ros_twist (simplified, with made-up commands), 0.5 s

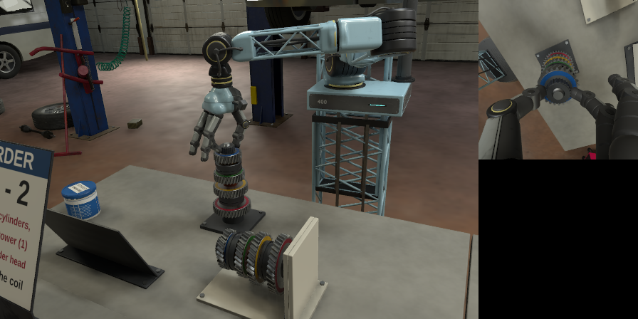R 683 -201 1190, 0 0 -100, 88 -48 0, 40, tips 0 -33 176, 30 95 175, 0 30 178, -30 99 175. Base. Camera 1664 372 1628, -81 -44 -40, -45 89 -7

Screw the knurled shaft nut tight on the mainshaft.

twist: {linear: {x: 0.000, y: 0.000, z: 0.002}, angular: {x: -0.01, y: 0.00, z: 0.36}}
gripper: {position: 0.045}
thumb: {thumb_x: 0.000, thumb_y: -0.021, thumb_z: 0.004}
index: {index_x: 0.000, index_y: 0.002, index_z: -0.001}
middle: {middle_x: 0.000, middle_y: 0.025, middle_z: 0.005}
ring: {ring_x: 0.000, ring_y: 0.002, ring_z: -0.001}
cmd_vel: {linear: {x: 0.000, y: 0.000}, angular: {z: 0.000}}
